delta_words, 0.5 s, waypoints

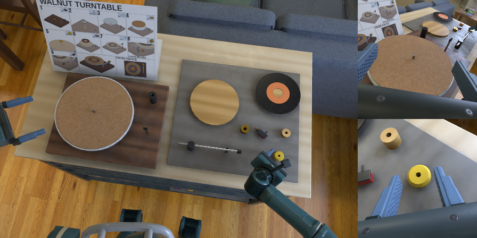R 358 1099 217, 56 64 52, 68 0 -73, 47. L -439 901 309, 87 24 44, 45 0 -89, 108. Base. Camera 1137, 0 95 31, 100 0 0

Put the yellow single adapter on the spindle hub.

R right 11 down 16 away 9 L right 0
